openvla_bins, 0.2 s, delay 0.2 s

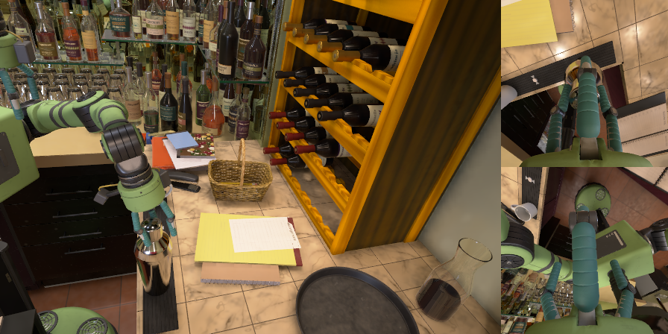R -493 -121 646, -11 83 55, -28 51 -81, 102. L -208 147 707, 14 84 53, 41 44 -80, 54. Camera 747, 11 -83 -55

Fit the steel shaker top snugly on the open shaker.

128 128 128 128 128 128 255 127 120 123 128 128 128 111
